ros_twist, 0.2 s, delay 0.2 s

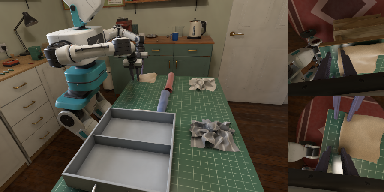R 317 183 23, 1 31 -95, 100 -2 0, 30. L 326 296 23, -1 -26 -97, 100 -5 0, 29. Base. Camera 589 -904 508, -17 85 -50, 98 17 -5

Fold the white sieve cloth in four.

right_twist: {linear: {x: -0.024, y: 0.000, z: 0.028}, angular: {x: 0.00, y: 0.00, z: 0.00}}
right_gripper: {position: 0.030}
left_twist: {linear: {x: -0.024, y: 0.002, z: 0.030}, angular: {x: 0.00, y: 0.00, z: 0.00}}
left_gripper: {position: 0.029}
cmd_vel: {linear: {x: 0.000, y: 0.000}, angular: {z: 0.00}}
